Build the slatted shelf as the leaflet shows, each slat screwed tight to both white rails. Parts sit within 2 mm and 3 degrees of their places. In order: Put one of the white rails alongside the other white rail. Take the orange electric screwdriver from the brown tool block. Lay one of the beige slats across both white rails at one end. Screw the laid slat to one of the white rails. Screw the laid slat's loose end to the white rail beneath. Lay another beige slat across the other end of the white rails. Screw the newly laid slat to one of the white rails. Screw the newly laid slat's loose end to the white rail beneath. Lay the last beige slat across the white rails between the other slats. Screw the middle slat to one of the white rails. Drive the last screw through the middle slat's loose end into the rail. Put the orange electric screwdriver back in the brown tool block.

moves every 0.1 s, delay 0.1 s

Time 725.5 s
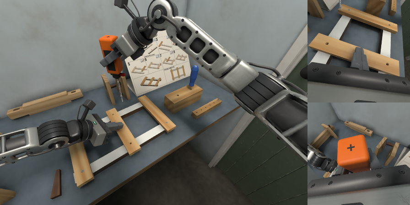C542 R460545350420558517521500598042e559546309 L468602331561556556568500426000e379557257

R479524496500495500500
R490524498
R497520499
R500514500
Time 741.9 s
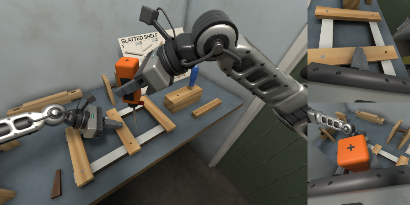C542 R480546317420558517520500598042e584553302 L469602331578557525531500405000e381553263

R492523495500497500500
R497519498
R500514500
R501507500
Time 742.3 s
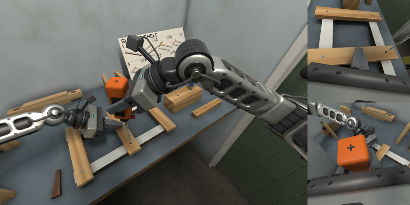C542 R473557313419558511513500599042e581559300 L469602331578557525531500405000e381553263

hold
hold
hold
R500501501
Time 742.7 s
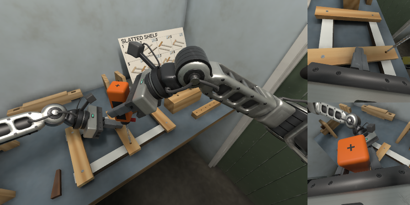C542 R473559313419558511513500599042e582560300 L469602331578557525531500405000e381553263

R500503501
R500505500
R500507500
R500508500
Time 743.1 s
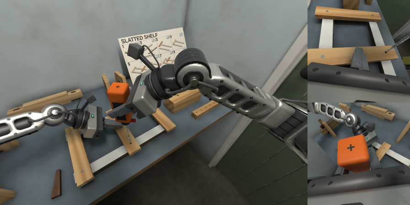C542 R473561313419558511513500599042e582561299 L469602331578557525531500405000e381553263

R500508500
R500506500
R501504500
R501503501
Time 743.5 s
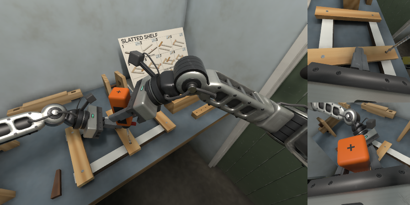C542 R473564313419558511513500599042e583562298 L469602331578557525531500405000e381553263

R501504501
hold
R500504500
hold
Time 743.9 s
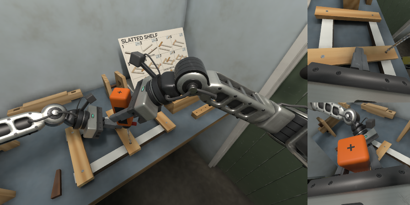C542 R473564313419557511513499599042e583563298 L469602331578557525531500405000e381553263

hold
hold
R499500500
R499497500
